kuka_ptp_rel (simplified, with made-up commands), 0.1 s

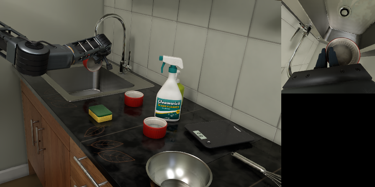R joints 106 75 -91 102 116 -49 -89, 752 -347 993, 71 45 -54, -70 49 -51, 12. Torso joints 342. Camera -457 -1036 1370, 87 32 -37, 37 -92 8

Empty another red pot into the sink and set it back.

PTP_REL {A1 1.59, A2 2.55, A3 -1.12, A4 0.96, A5 -1.81, A6 -0.44, A7 0.84}
GRIP(0.5)
